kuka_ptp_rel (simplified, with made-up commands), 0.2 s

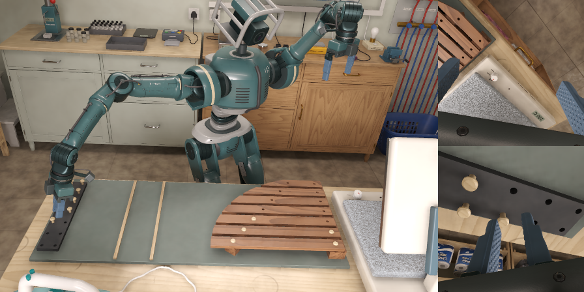R joints 33 107 -76 56 117 -54 40, 154 -829 74, 0 -26 -96, 100 -2 0, 25. L joints 152 19 -122 75 -35 102 -135, 414 117 451, 1 0 -100, 0 100 0, 110. Torso joints 407. Base. Camera 1175 -984 952, -66 52 -55, 59 81 5

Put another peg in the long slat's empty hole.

R: PTP_REL {A1 0.42, A2 -2.32, A3 -1.20, A4 -5.20, A5 1.46, A6 -0.72, A7 -1.48}
